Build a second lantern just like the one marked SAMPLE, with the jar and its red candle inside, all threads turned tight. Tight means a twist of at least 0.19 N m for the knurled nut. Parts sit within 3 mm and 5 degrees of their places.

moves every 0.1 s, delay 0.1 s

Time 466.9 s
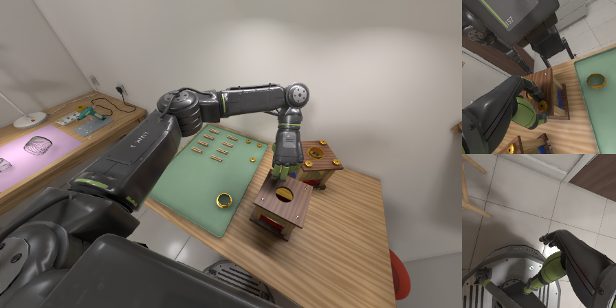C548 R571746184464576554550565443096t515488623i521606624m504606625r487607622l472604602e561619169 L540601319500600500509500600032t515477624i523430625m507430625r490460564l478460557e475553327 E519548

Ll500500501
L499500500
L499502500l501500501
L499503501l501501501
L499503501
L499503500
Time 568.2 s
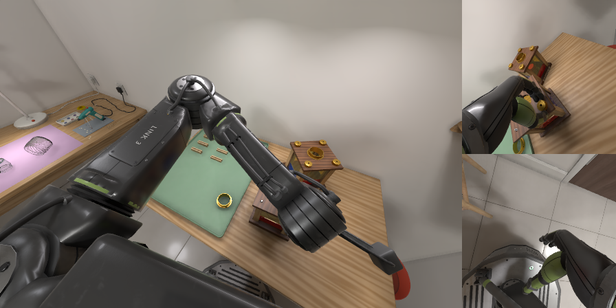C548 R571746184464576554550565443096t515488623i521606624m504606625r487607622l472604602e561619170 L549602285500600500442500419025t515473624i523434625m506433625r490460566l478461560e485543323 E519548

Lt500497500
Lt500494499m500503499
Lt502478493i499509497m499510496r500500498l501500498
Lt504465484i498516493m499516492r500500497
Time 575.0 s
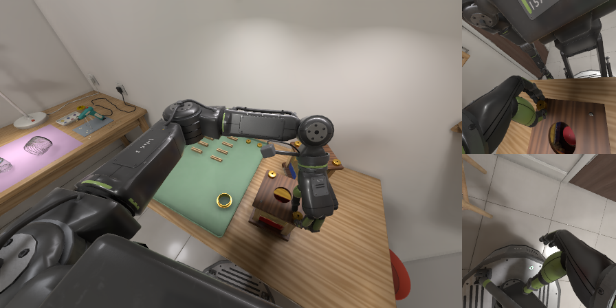C548 R571746184464576554550565443096t515488623i521606624m504606625r487607622l472604602e561619169 L549602285500600500494500600018t515470624i524438625m506436625r490458556l478459551e477559326 E519548

L500499500499531500500t500499500i500501500m500501500r500501500e528487490
L500499500500517500500t500502500i500498500m500498500r500501500
L500499500500507500500t499504500i500496500m500496500e508493497
L499499500500502500500t499504500i500496500m500495500
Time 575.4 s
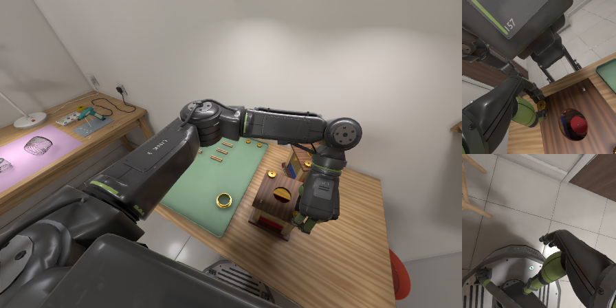C548 R571746184464576554550565443096t515488623i521606624m504606625r487607622l472604602e561619170 L549602285500600500532500595021t515472624i524436625m506435625r490458556l478459551e488556322 E519548

hold
Li500497500r500501502l500501501
Lt500501500r500501506l500501503
Li500498500l500501503
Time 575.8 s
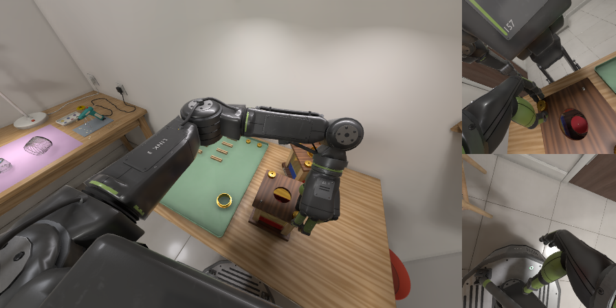C548 R571746184464576554550565443096t515488623i521606624m504606625r487607622l472604602e561619170 L549602285500600500533500594029t515475624i524432626m506431625r490459557l478459552e488555322 E519548

L499500501500496500500t500501500l501501506
L498500501500484500500m500499500r500500502l501501504
L498499501500472500500r500500502l500500503
L498499501500462500500r500500502l500500502e466497512
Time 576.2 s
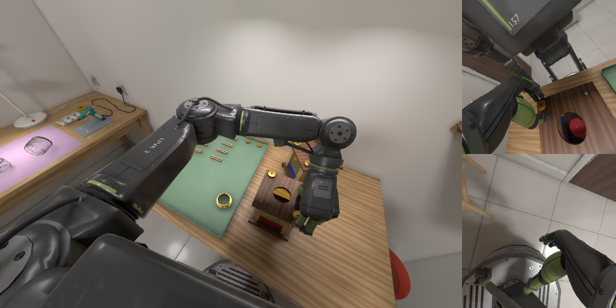C548 R571746184464576554550565443096t515488623i521606624m504606625r487607622l472604602e560619170 L548602285500600500517500599030t515476624i524431626m506430625r490460563l479461557e486555323 E519548

L498499501500455500500r500500502
L498499500500452500500r500500502e459488510
L499499500500453499500r500500502
L499499500500455499500e469475504
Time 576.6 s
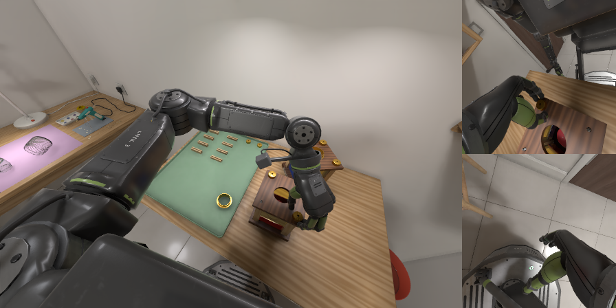C548 R571746184464576554550565443096t515488623i521606624m504606625r487607622l472604602e561619169 L548602285499600501452499588031t515476624i524431626m506430625r490460565l478461559e471553328 E519548

L499499499499458500500e479462499
L499499499499463500500
L499499500500467500500
L499499500500469500500e500477495
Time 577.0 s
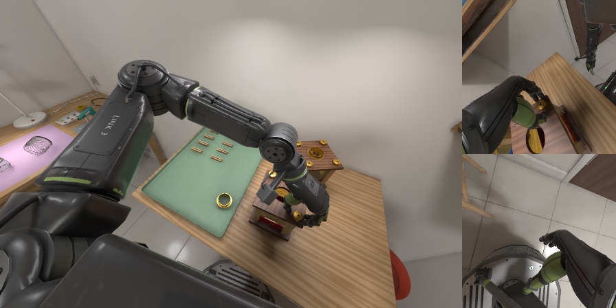C548 R571745184464576554550565443096t515488623i521606624m504606625r487607622l472604602e561619169 L549602285499600500411499545031t515476624i524431626m506430625r490460566l478461559e461538328 E519548

L499500499500467500500e501503501
L500500500500465500500e504527506
L501499502500462499500e511535505
L501498502500457500500
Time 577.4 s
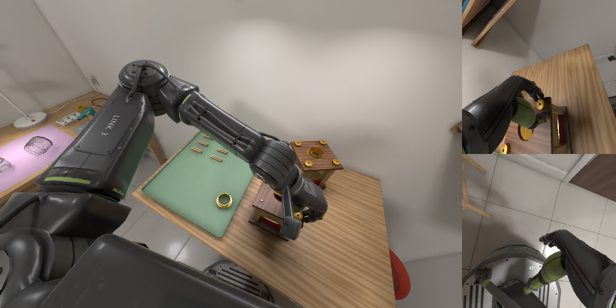C548 R571746184464576554550565443096t515488623i521606624m504606625r487607622l472604602e561619170 L548602285499600500400499497031t515476624i524431626m506430625r490460566l478461559e462538328 E519548

L500499500500453500500
L501499499501452500500
L501499500501456501500t500496500i500506500m500505500
L500500501501469501500
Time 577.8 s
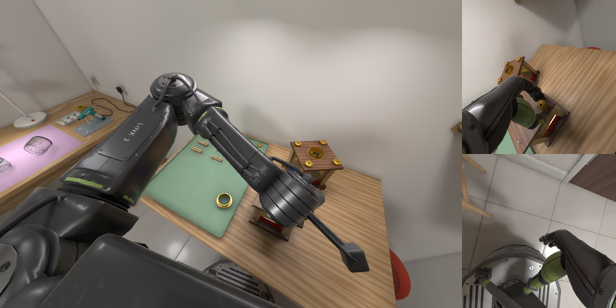C548 R571745184464576554550565443096t515488623i521606624m504606625r487607622l472604602e561619169 L549602285501600499424500434031t515476624i524431626m506430625r490460566l478461559e475544326 E519548

L499500501501482501500i500506500m500505500
Lt500497500m500504500
Lt500499500m500501500
Lt501486496i499508497m500506497r500500498l500500499
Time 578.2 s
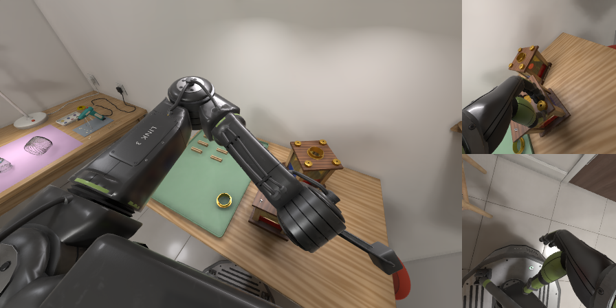C548 R571745184464576554550565443096t515488623i521606624m504606625r487607622l472604602e561619170 L549602285500600500442500419021t515472624i524437626m506436625r490460566l478461559e485544323 E519548

L499500501500503500500t502477492i498512495m500510495r500500497l501500497
L499500501500514500500t502480493i498511496m500509496
L498499501500527500500t502480494i498511497m500509497r500500497
L498499501499538500500t502479493i498512497m500510497r500500497l500500498e462498512
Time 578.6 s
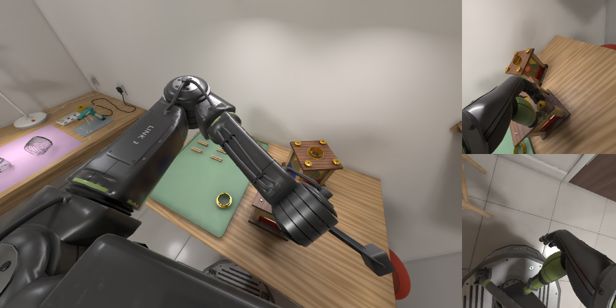C548 R571746185464576554550565443096t515488623i521606624m504606625r487607622l472604602e561619170 L549602285500600500431500428017t515470624i524438625m506437624r490460563l479461557e482544324 E519548

L498499501499545500500t502477492i498513496m499510496l500500498
L498500501500547500500t502479493i498512496r500500497l500499498
L498500501500545500500t501483495i498510497m500508497l500499498e468495504
L498499501499541499500t500487496i498509497m501506498r500499497l500499498e477489501
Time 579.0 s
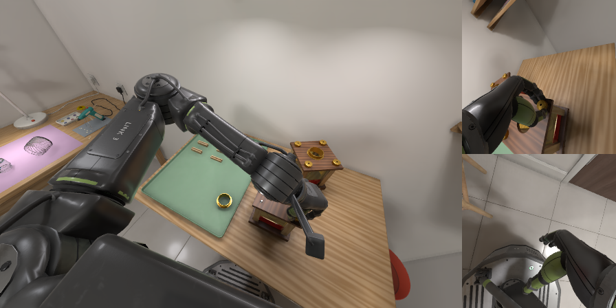C548 R571746184464576554550565443096t515488623i521606624m504606625r487607622l472604602e561619170 L549602285499600501401499486017t516469624i525438626m505437625r490460560l479460554e466544328 E519548

L498499501499537499500t500489497i498508498l500499498
L498499502499536500500t500491498i498507498m500505498r500499498l500499498
L499500502499535500500t500492498i498506498m500504498e500523503
L499500501499536500500t499493498m500503499r499499499e505535502
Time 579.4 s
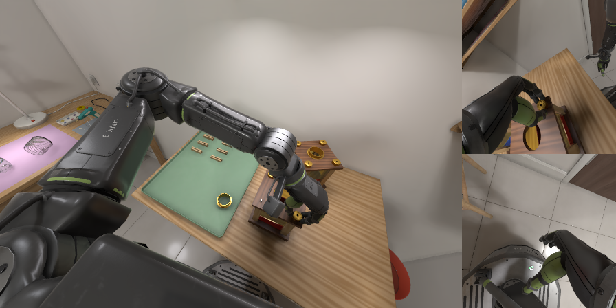C548 R571746184464576554550565443096t515488623i521606624m504606625r487607622l472604602e561619170 L549602285499600501409499541018t516470624i524437626m506437625r491459557l478459552e460542329 E519548

L498500502499540500500t499493498r499499499
L499500502499544500500t499493498m500504499
L499499501500548500500t500491498i499509498m500506498r500499499
L499499501500548500500t500489497i499509497
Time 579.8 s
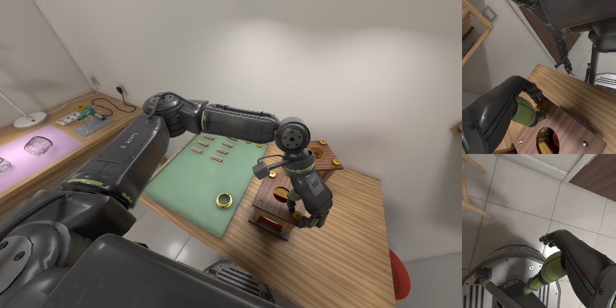C548 R571746184464576554550565443096t515488623i521606624m504606625r487607622l472604602e561619170 L549602285500600500449500586019t515470624i524437626m506436625r490458556l478458551e466555329 E519548

L499499501499549500500e542505489
L499499501500548500500t500491498i498507498
L499499501500538500500t500496499i499503499m500502499e535493487
L499499501500524501500t500501500i500499500m500499500
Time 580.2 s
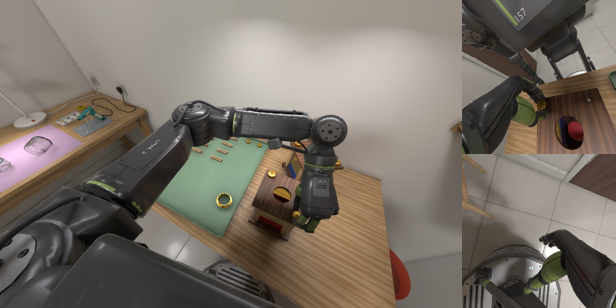C548 R571746184464576554550565443096t515488623i521606624m504606625r487607622l472604602e561619170 L548602285501600500517500599019t515470624i524437626m507436625r490457556l478458551e482559324 E519548

L499499501500512501500t500502500i500497500m500497500
Lt500505500i500496500m500496500
L499499500500492500500t500506500i500493500m500495500r500501502l500501502
L499500500500480500500t500504500i500495500r500502506l500501503e484498507
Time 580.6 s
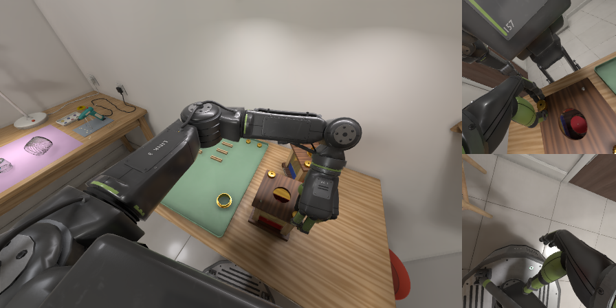C548 R571746184464576554550565443096t515488623i521606624m504606625r487607622l472604602e561619170 L548602285500600500531500595026t515474624i524433626m507433625r490457556l478458551e488557322 E519548

L498500501500467500500t500501500i500498500m500498500r500500505l501503504
L498499501500457500500r500501503l501501505
L499499500500453500500r500500502l500500503e461493512
L499499499500453500500r500500502l500500503
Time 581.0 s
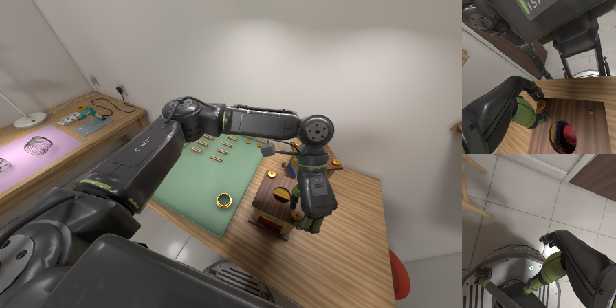C548 R571746184464576554550565443096t515488623i521606624m504606625r487607622l472604602e561619170 L548602285500600500478500598031t515476624i524430626m507430625r490459561l479461556e477557326 E519548

L499499499500454500500i499500500r500500502
L499499499500456500500r500500502e473476503
L499499500500459499500r500500502l500500501
L499499500500463499500r500500502
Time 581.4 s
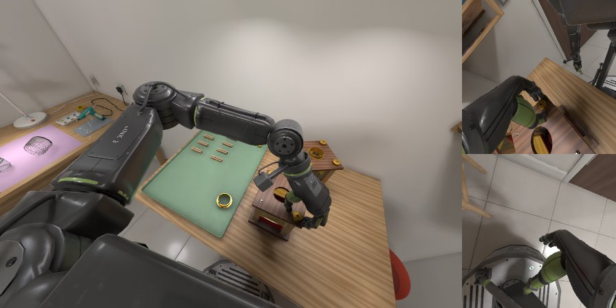C548 R571746184464576554550565443096t515488623i521606624m504606625r487607622l472604602e561619170 L549602285499600501422499562031t515476624i523430626m507430625r490459564l478461558e463549329 E519548

L499499500499466500500
L499499499499465500500r500501501e500494499
L500499500500462500500
L500499500500460500500
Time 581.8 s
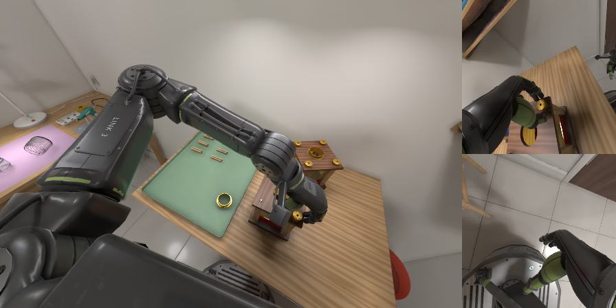C548 R571745184464576554550565443096t515488623i521606624m504606625r487607622l472604602e561619170 L548602285499600500401499514031t515476624i523430626m507430625r490460566l478461559e460540328 E519548

L501499501500456500500
L501499500500453500500
L501499500501452500500
L501500501501455500500
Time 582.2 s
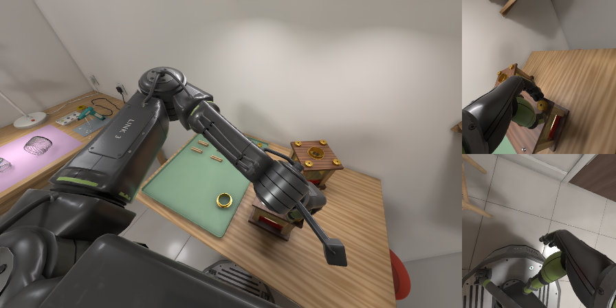C548 R571745184464576554550565443096t515488623i521606624m504606625r487607622l472604602e561619169 L549602285500600499414500450031t515476624i523430626m507430625r490460566l478461559e470541327 E519548

L500500501501468501500
L499499501500481501500
hold
L498500501500498501500
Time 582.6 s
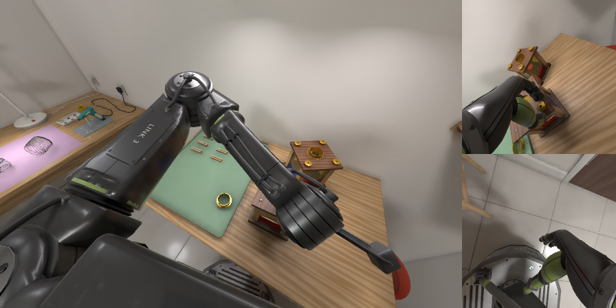C548 R571746185464576554550565443096t515488623i521606624m504606625r487607622l472604602e561619170 L549602285501600500442500419031t515476624i523430626m507430625r490460566l478461559e484542323 E519548

hold
hold
hold
L499499500
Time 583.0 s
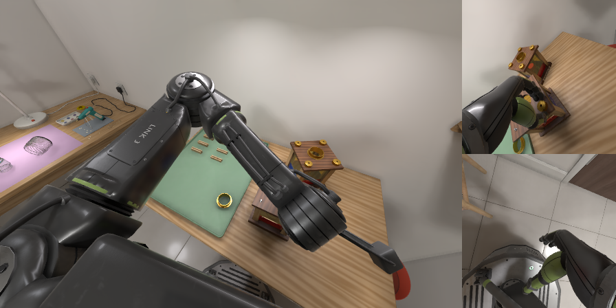C548 R571745184464576554550565443096t515488623i521606624m504606625r487607622l472604602e561619170 L549602285500600500442500419031t515476624i523430626m507430625r490460566l478461559e485542322 E519548

L498499499t500496500i500506500m500505500
hold
Lt500496500i500506500m500505500
L499500501t499496500m500504500
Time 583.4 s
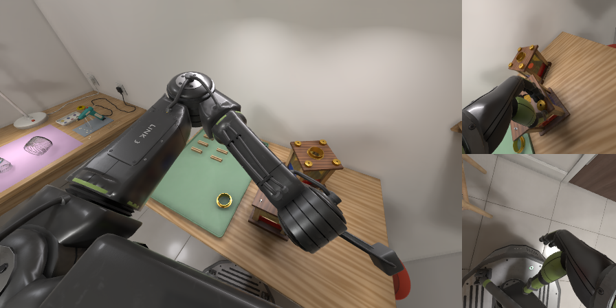C548 R571745184464576554550565443096t515488623i521606624m504606625r487607622l472604602e561619170 L549602285500600500442500419023t516473624i523435626m507434626r490460566l478461559e485542322 E519548

Lt500498499i500503499m500502499
Lt501488496i499507497m499507497r500500498l501500499
L499500500500502500500t502478492i499512496m499511495r500500497l501500497
L499499500500512499500t502475490i498514495m499513494e489496504
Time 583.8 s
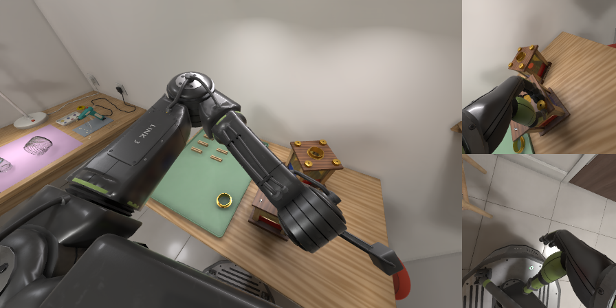C548 R571746184464576554550565443096t515488623i521606624m504606625r487607622l472604602e561619169 L549602285500600500442500419018t515470623i523437625m506436625r490460565l479461559e485542322 E519548

L498499501500524499500t502481494i499510497m500509496r500500497
L498499501500536500500t502482494i498510497r500500497l501499498
L498499501500544500500l501499498
L498499500499546500500t501480493i498511496r500500497l500499498e458499509
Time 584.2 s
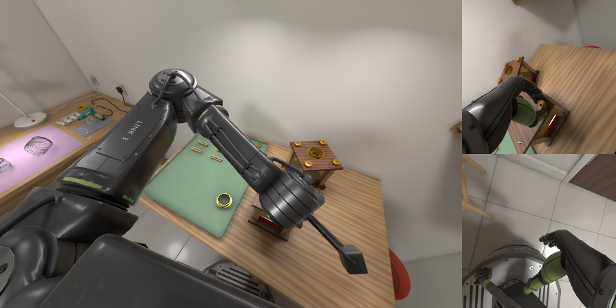C548 R571746184464576554550565443096t515488623i521606624m504606625r487607622l472604602e561619170 L548602285499600500414500449017t516469623i524438625m506437624r490460561l479460555e476542326 E519548

L498499500499546500500
L498499501499542499500t501482494r500499497l500500498e476490501
L499499501499537499500
L499499501500535499500t501483495i498510497m500509497l500499498
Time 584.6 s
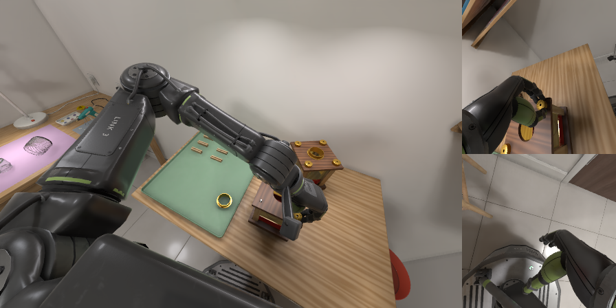C548 R571746184464576554550565443096t515488623i521606624m504606625r487607622l472604602e561619170 L548602285499600500401499512017t516469623i524437625m506436625r490460558l479460553e462540328 E519548

L499499501499534499500r499499498e498517502
L499499501499534499500e502533504
L499499501500537500500t501486495i499508497m500507497r500499499l500499499
L499499501500543500500t500489497i499507498m500505498r500498499
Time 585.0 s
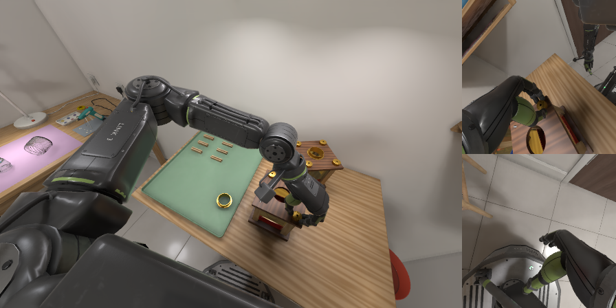C548 R571746184464576554550565443096t515488623i521606624m504606625r487607622l472604602e561619170 L548602285500600500419500559017t516469624i523437625m506436625r490459556l478459552e460546329 E519548

L500499501500546500500
L500499501500548499500t500487496i499508498m499507497
L499499500500548499500t501485495i499509497m499508497
L500499500500548500500e541502488
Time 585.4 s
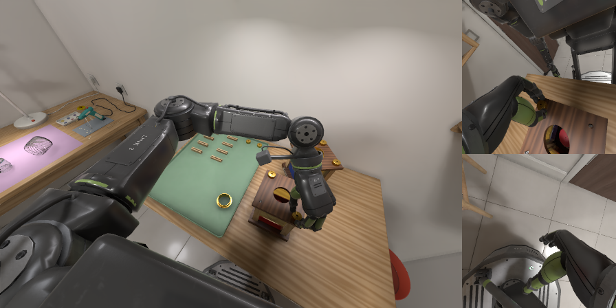C548 R571746184464576554550565443096t515488623i521606624m504606625r487607622l472604602e561619170 L548602285500600500476500597018t516469624i524437625m506436625r490457556l478458551e472557327 E519548

L500499500500543500500t500491497i499505498m500504498
L500499500501530500500t500498500i499500500m501500500
L499499500501517500500t500502500i500498500m500497500
Lt499503500i500496500m500495500
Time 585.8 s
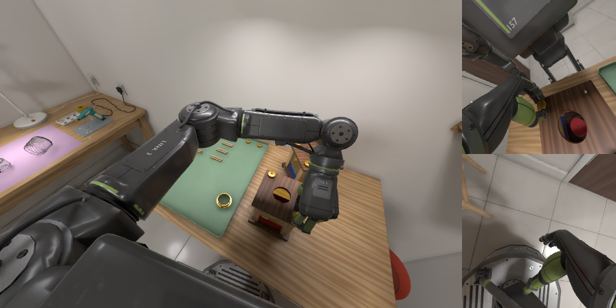C548 R571746184464576554550565443096t515488623i521606624m504606625r487607622l472604602e561619170 L548602285500600499530501596019t516471624i524437625m506436625r490457556l478458551e486558322 E519548

L499499501501497500500t499504500i500495500m500495500
L499500501501484500500m500497500
L499500501501472500500i500497500r500501502l500501501e476498510
L498500500500461500500m500499500r500502504l501502503
